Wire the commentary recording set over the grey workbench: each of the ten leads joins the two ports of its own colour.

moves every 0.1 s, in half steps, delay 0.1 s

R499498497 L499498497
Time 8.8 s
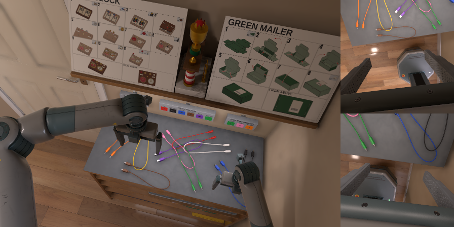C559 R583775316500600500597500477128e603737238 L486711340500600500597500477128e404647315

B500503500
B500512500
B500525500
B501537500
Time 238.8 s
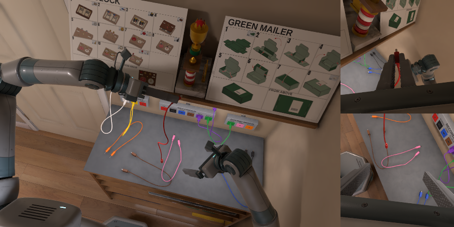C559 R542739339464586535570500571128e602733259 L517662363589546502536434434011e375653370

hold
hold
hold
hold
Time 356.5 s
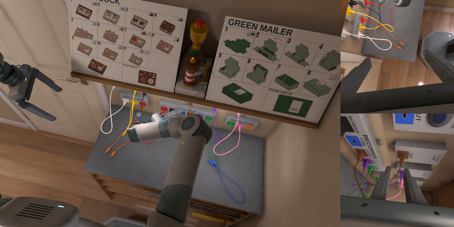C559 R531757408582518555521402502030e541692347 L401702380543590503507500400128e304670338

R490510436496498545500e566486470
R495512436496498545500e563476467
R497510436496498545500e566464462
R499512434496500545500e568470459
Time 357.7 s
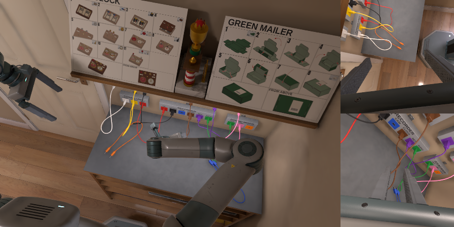C559 R531764375539575553585449509030e585688314 L401702380543590503507500400128e303670338

R531510451496498545500
R534510463496500545500
R536508478497500544500
R536506497497498544500
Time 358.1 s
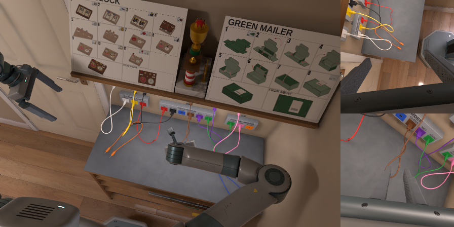C559 R537766368517584551596474511030e599691291 L402702380543590503507500400128e303670338

R530504513498498539500
R521502519498498532500
R512500518500500522500
R505498511499500512500
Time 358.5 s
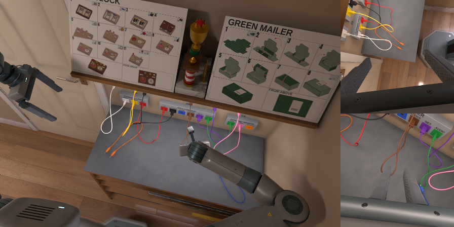C559 R542767370497587550599497512030e604693278 L402702380543590503507500400128e304670338

R501498506
hold
hold
hold
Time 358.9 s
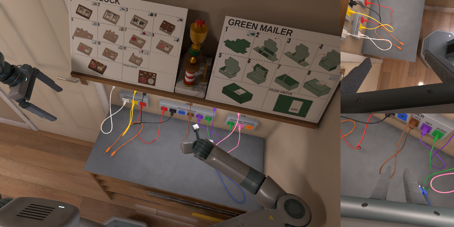C559 R542767371494587550599500512030e605693278 L402702380543590503507500400128e304670338

hold
hold
R497498498
hold
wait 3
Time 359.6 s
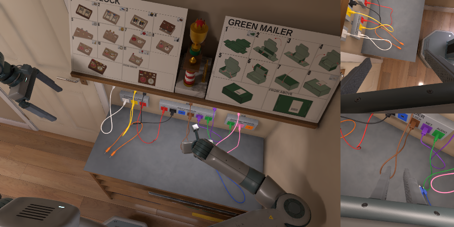C559 R542767371494587550599500512030e604693278 L402702380543590503507500400128e304670338

Re501520498 Le503500502
Re502536494
Re502550494 Le502500501
Re502552494
Re498560496
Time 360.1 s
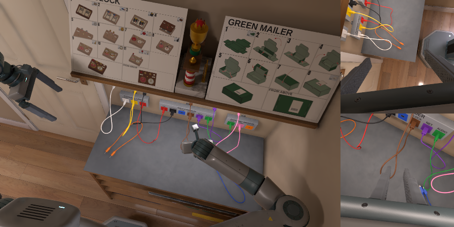C559 R542767371494587550599500512030e605700277 L402702380543590503507500400128e304669337

Re498554496 Le504506508
Re498552496
Re497550498
Re494554498
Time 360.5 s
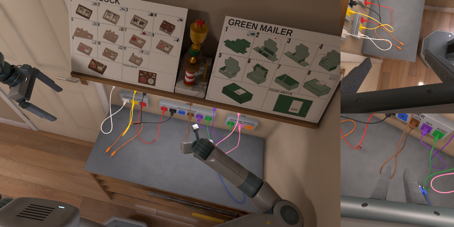C559 R542767371494587549599500512030e604709276 L402702380543590503507500400128e304670338

Re490558501
Re491556499
Re487560501
Re487558501
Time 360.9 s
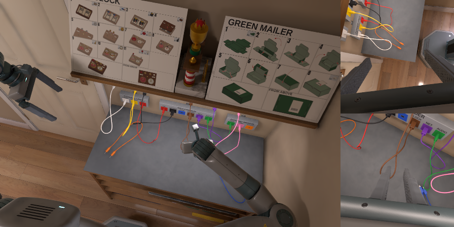C559 R542767371494587549599500512030e603718275 L402702380543590503507500400128e304670338

Re484562502
Re482564502
Re478568504
Re474570507
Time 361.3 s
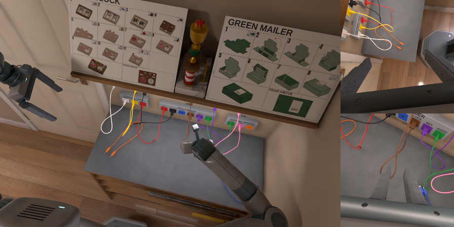C559 R542767371494587549599500512030e600729275 L402702380543590503507500400128e304670338

Re470572509
Re464576510
Re461576512
Re455580513
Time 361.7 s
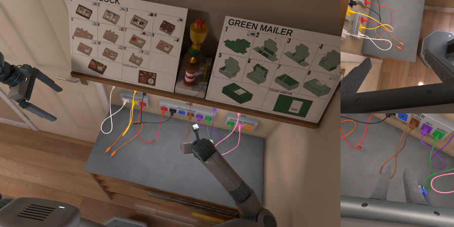C559 R542767371494587549599500512030e595741276 L402702380543590503507500400128e304670338

Re450580517
Re444582518
Re439580522
Re434578523
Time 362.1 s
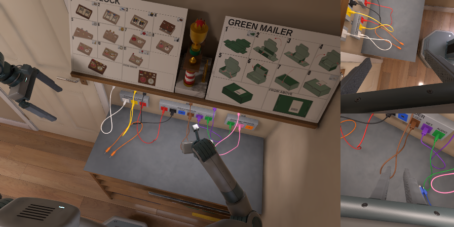C559 R542767371494587550599500512030e586755279 L402702380543590503507500400128e304670338

Re436570524
hold
hold
hold
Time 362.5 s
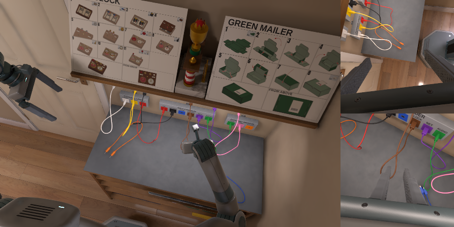C559 R542767371494587550599500512030e578764282 L402702380543590503507500400128e304670338

R506502494
R530516484503494502500e537484445
R558532471508486503500e557478394
R584546458512480503500e560478353
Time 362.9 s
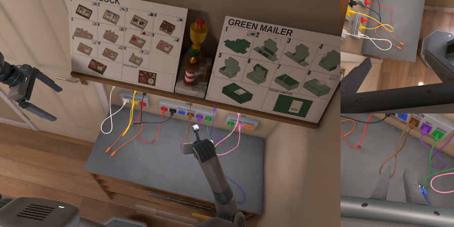C559 R544768370493586550599500514030e582762274 L401702381543590503507500400128e304670338

R596554451514476504500e544486344
R598560450514476504500e529488349
R597562452514476504500e516488364
R593566454514476504500e505490381
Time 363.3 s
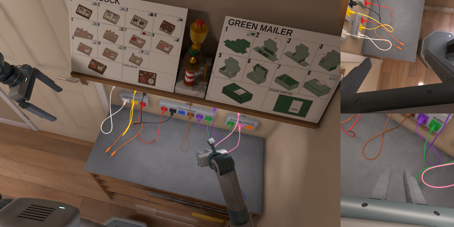C559 R560778362483582555596502528030e589759247 L402701380543590503507500400128e304670338

R591570455514476504500e496496398
R588576455514476504500e489502420
R582580456514476504500e482510440
R571584463514478504500
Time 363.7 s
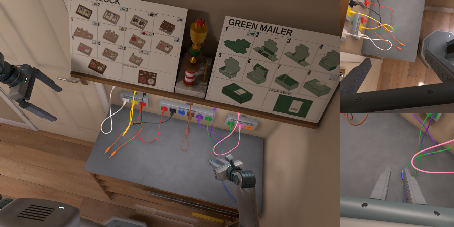C559 R576791354471576558591502542030e587759231 L402702380543590503507500400128e304670338

R557584469513480502500
R538572480509484501500
R522554486507488500500
R508528491
